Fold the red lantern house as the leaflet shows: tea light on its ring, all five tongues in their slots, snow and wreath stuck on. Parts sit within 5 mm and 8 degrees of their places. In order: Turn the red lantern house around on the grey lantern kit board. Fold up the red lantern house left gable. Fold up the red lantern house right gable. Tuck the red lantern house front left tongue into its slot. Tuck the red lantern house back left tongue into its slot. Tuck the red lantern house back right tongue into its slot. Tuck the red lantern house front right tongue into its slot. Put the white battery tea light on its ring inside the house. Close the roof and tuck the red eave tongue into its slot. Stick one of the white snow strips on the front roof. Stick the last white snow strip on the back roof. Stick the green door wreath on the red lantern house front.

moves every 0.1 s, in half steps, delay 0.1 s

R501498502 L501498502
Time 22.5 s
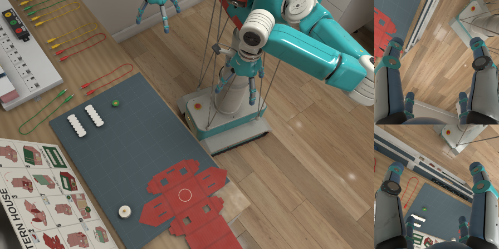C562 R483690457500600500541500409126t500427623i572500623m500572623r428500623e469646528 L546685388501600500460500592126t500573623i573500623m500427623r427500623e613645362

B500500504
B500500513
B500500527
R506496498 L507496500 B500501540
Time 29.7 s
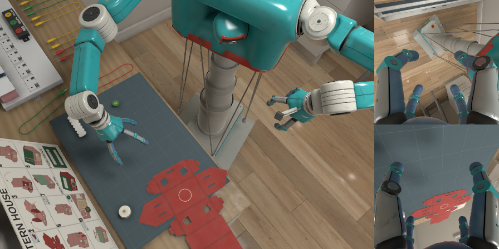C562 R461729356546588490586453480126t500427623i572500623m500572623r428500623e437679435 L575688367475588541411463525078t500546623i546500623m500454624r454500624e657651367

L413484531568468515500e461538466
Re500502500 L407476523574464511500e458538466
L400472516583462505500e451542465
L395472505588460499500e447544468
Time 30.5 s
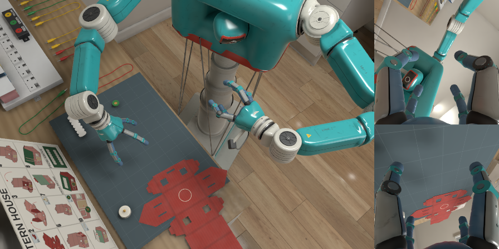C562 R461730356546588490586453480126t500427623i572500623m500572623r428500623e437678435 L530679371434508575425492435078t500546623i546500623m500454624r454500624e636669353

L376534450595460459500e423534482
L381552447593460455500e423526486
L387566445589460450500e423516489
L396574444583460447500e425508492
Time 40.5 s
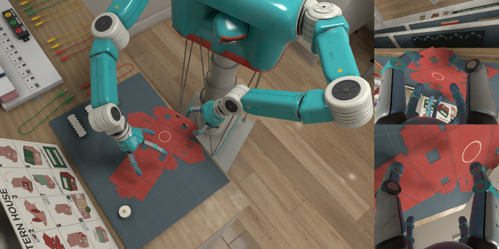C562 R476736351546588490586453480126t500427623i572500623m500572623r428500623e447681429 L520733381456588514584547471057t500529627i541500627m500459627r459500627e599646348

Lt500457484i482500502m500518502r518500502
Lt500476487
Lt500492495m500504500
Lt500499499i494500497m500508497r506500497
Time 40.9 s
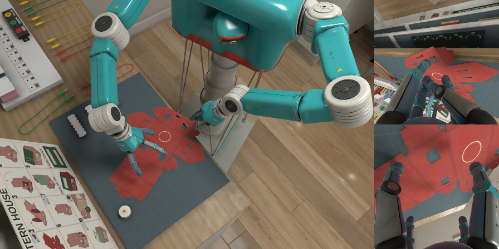C562 R476736351546588490586453480126t500427623i572500623m500572623r428500623e447681429 L520733381456588514584547471000t500481614i521500631m500476631r478500631e598646348

Lt500505503i492500488m500510487r508500488
Lt500512506i494500472m500509472r505500473
Lt500515508i503500465m500502464r497500466
Lt500515508i507500474m500506467r492500473
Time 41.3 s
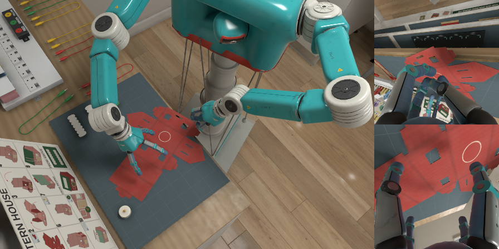C562 R476736351546588490586453481126t500427623i572500623m500572623r428500623e447681429 L520733381456588514584547471000t500486616i511500607m500477614r488500607e598646348

Lt500511506i507500487m500504477
Lt500504501m500498493
Lt500504501i503500497m500497498r498500498
Rt500501500 Lt500503501
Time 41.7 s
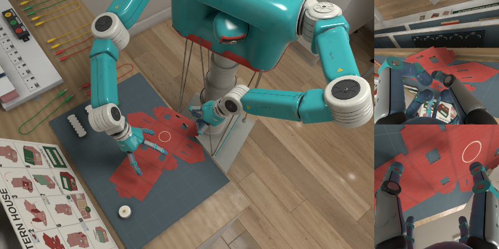C562 R476736351546588490586453481126t500427623i572500623m500572623r428500623e447681429 L520733381456588514584547471003t500498622i518500593m500481592r481500592e598646348

Rt500510504i493500503m500493503r507500503
Rt500538509i478500507m500478507r522500507
Rt500564504i458500508m500458508r542500508
Rt500580486i457500505m500457505r543500505
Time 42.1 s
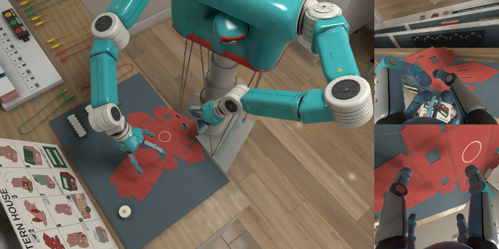C562 R476736351546588490586453481098t500449631i561500628m500561628r439500628e447681429 L520733381456588514584547471006t500500623i519500591m500481591r481500591e598646348

Rt500561479i462500501m500462501r538500501
Ri478500499m500478499r522500499
Ri494500500m500494500r506500500
Rt500502498i496500497m500495497r504500497
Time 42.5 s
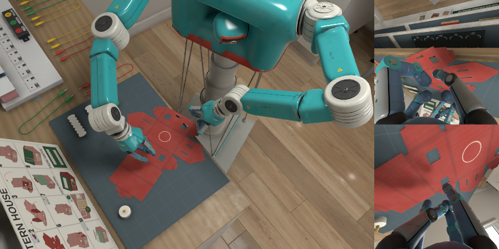C562 R476736351546588490586453481000t500518615i521500631m500524632r479500631e447681429 L520733381456588514584547471006t500500623i519500591m500481591r481500591e598646348

Rt500496502i495500488m500491488r505500488
Rt500490505i495500472m500490471r505500472
Rt500484508i502500465m500498464r498500465
Rt500486508i507500472m500495467r493500472
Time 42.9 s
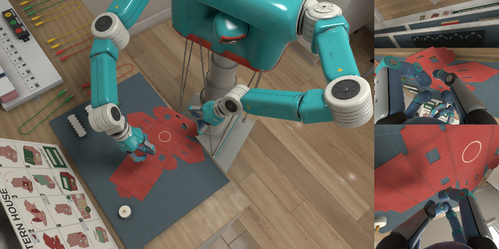C562 R476736351546588490586453481000t500513616i512500607m500523614r488500607e447681429 L520733381456588514584547471006t500500623i519500591m500481591r481500591e598646348

Rt500492505m500496477
Rt500494503i504500495m500502493r496500495
Rt500496502i502500498m500503498r498500498
R503502501 L504500502501500502500
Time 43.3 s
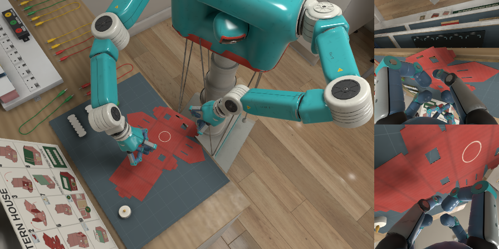C562 R476736351546588490586453481002t500503622i519500592m500518592r481500592e447681429 L520733381456588514584547471006t500500623i519500591m500481591r481500591e598646348

R507526503498502501500m500501499 L513514508503494508500
R511550505 L524530518504488514500
R513552501 L534544526507484522500
R511540498 L537550526508480526500
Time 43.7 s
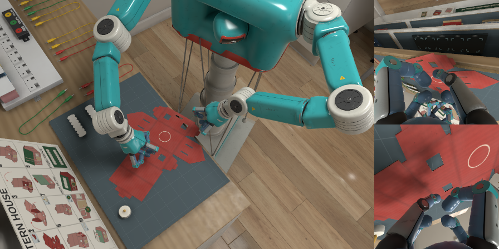C562 R477743351545588489586453480005t500500623i519500591m500520591r481500591e448684429 L523738383449585514582553477006t500500623i519500591m500481591r481500591e603653346

R508524497 L523558516505472533500e590642517
R503514501 L504562507504466538500e578646535
R498510501 L491552501503468537500e559634545
R501508502t500499500 L479532497500474526500e533606543
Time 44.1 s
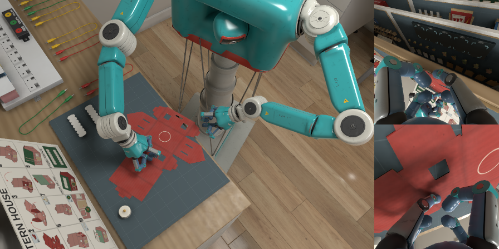C562 R478749351545588489586453480003t500503622i519500591m500520591r481500591e452687428 L525751386426567503567574498006t500500623i519500591m500481591r481500591e623688352

R503506501 L468512495498482516500
Rt500496502 L464502493499488506500
Rt500494503 L472492494
Rt500493504 L489484498
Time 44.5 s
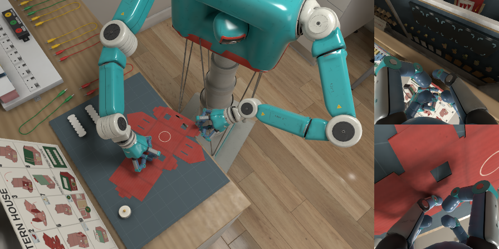C562 R478749351545588489586453480002t500504621i519500591m500520591r481500591e452688428 L519753384422562495562578504006t500500623i519500591m500481591r481500591e623697356

Rt500492504 L497472499500504500500
L499462498499508498500
Rt500492505 L497450495498516494500
R501504502 L493440490501524490500
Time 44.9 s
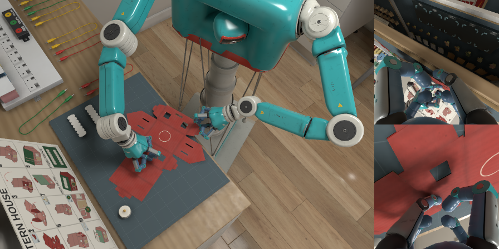C562 R478749351545588489586453480003t500503621i519500591m500520591r481500591e453688428 L518747384422563498563578501006t500500623i519500591m500481591r481500591e621692353

Rt500491505 L488430482499528488500e460366464
Rt500490505 L482424473499528488500e447344475
Rt500489506 L476424463499524491500e448344491
Rt500488506 L470426455500518493500e444352506
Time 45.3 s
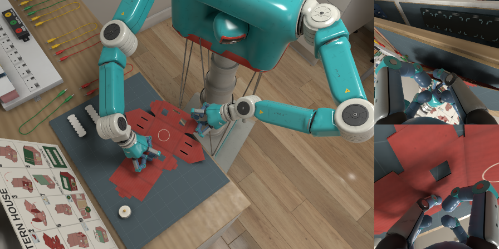C562 R478749351546588489586453480003t500503621i519500591m500520591r481500591e453687428 L515732380429569513568572488007t500501623i519500591m500481591r481500591e613666346

Rt500488506 L466436448499510496500e438364519
Rt500487506 L460444443
L457454435t500499499
Rt500486507 L454464427
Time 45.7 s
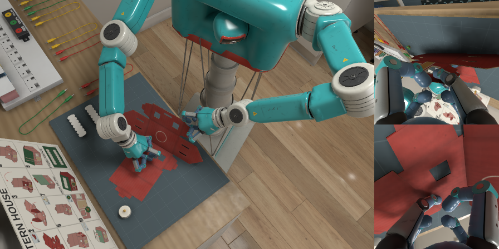C562 R478749351546588489586453480004t500502621i519500591m500520591r481500591e452687428 L507719366431571517569571484006t500500623i519500591m500481591r481500591e596632352

L456474431
Rt500486507 L465486447t500499500
L481494467
Rt500485507 L494498487500500500500
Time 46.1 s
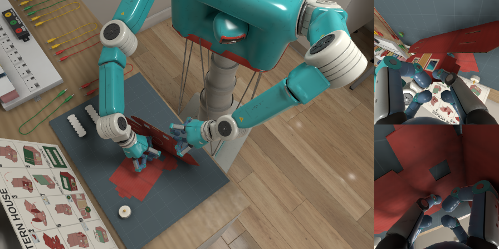C562 R478749351546588489586453480004t500502622i519500591m500520591r481500591e453687428 L500716355431571516569571484006t500500623i519500591m500481591r481500591e582623359

R499506503501502502500
Rt500484507
Rt500484507
hold
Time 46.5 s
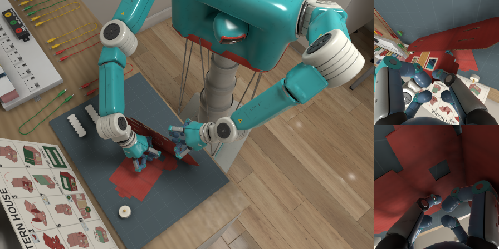C562 R479749351546588489586453480004t500502622i519500591m500520591r481500591e452687428 L500716354431571516569571484005t500499623i519500591m500481591r481500591e581623359

Rt500483508
hold
Ri501500501 Lt500501500
Rt500482507
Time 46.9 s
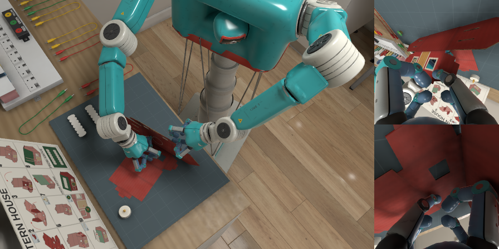C562 R479749351546588488586453480004t500502623i519500591m500520591r481500591e452687428 L500716354431571516569571484005t500499623i519500591m500481591r481500591e581623359

Rt500482507
Lt500501501
Rt500482507 L509500513
Rt500481508i501500500 L525502538
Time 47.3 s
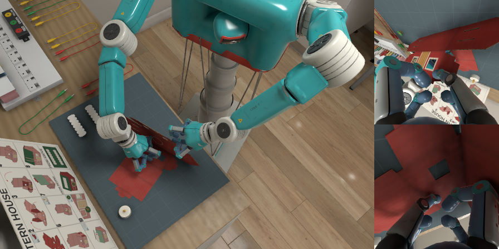C562 R479749351546588489586453480005t500501623i519500591m500520591r481500591e452687428 L500716354431571516569571484006t500500623i519500591m500481591r481500591e581623359

L539508556
L544516559
L549528559
Rt500481507 L556544556
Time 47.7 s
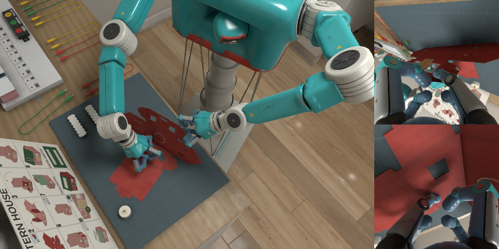C562 R479748351546588488586453480006t500500623i520500591m500520591r481500591e452687428 L508719366431571516569571484006t500501624i519500591m500481591r481500591e594629353

Ri499500500 L564550539500498500500
L565546512500494500500
L557542484500488500500
L543542460501484497500
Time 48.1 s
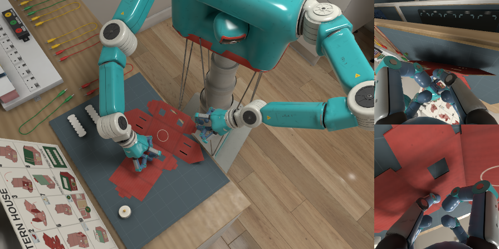C562 R479748350546588488586453480006t500500623i519500591m500520591r481500591e452687428 L521729372431571514569571485007t500501624i519500591m500481591r481500591e614650347

L531540446500486493500
L521532448499494491500
L512520463
L505508482
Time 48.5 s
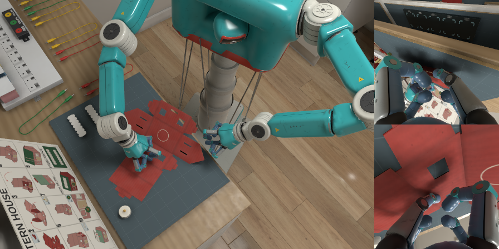C562 R479748350546588488586453480006t500500623i519500591m500520591r481500591e452687428 L527737362433574509573567491007t500501624i519500591m500481591r481500591e619653348

hold
L498498501499500498500
Rt500482507
hold
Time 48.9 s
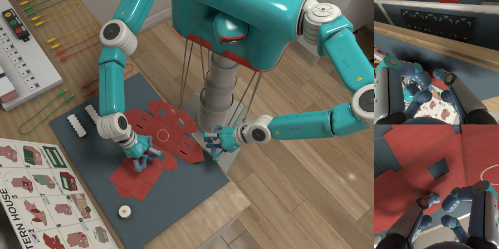C562 R479748350546588488586453480006t500500623i519500591m500520591r481500591e452687428 L528738361434574508574567490007t500501624i519500591m500481591r481500591e618652348

L501514502500502500500
L504544507500506500500
Rt500483507 L491552501
L463530488502498503500
